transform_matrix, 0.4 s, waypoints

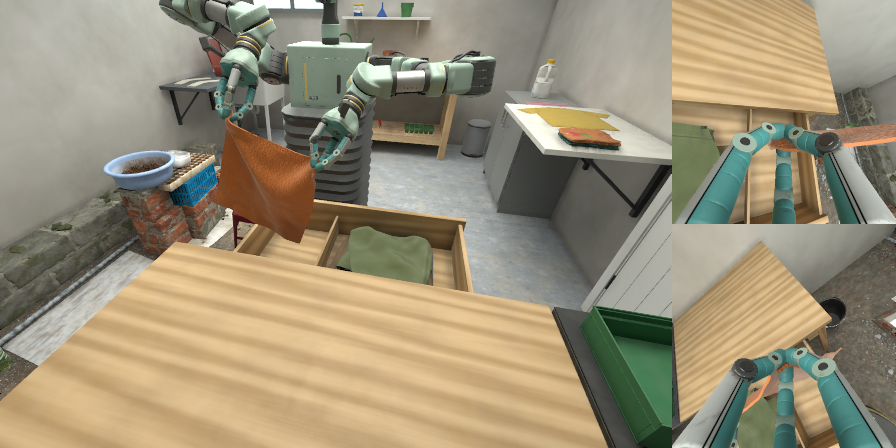R 587 -100 1167, 70 -8 -71, -67 -40 -62, 0, tips 0 -4 148, 5 4 148, -9 8 147. L 584 115 1061, 68 -34 -65, 31 -68 67, 0, tips 0 6 147, 6 -2 147, -9 -6 148. Base. Camera 1236 319 1358, -80 -19 -57, -24 97 1
right matrix: 0.234 -0.672 0.703 0.587 -0.913 -0.400 -0.078 -0.100 0.333 -0.624 -0.707 1.167; gripper: 0.000; thumb: 0.000 -0.004 0.148; index: 0.005 0.004 0.148; middle: -0.009 0.008 0.147
left matrix: 0.668 0.307 0.678 0.584 0.653 -0.678 -0.337 0.115 0.357 0.668 -0.654 1.061; gripper: 0.000; thumb: 0.000 0.006 0.147; index: 0.006 -0.002 0.147; middle: -0.009 -0.006 0.148
base: 0.000 0.000 0.000

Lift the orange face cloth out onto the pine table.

right matrix: 0.459 -0.540 0.705 0.589 -0.769 -0.639 0.011 -0.109 0.445 -0.547 -0.709 1.163; gripper: 0.052; thumb: 0.000 0.030 0.121; index: -0.032 -0.019 0.107; middle: 0.029 -0.017 0.108
left matrix: 0.692 0.244 0.680 0.587 0.556 -0.780 -0.286 0.122 0.461 0.576 -0.675 1.091; gripper: 0.052; thumb: 0.000 -0.027 0.122; index: -0.033 0.019 0.107; middle: 0.032 0.019 0.107
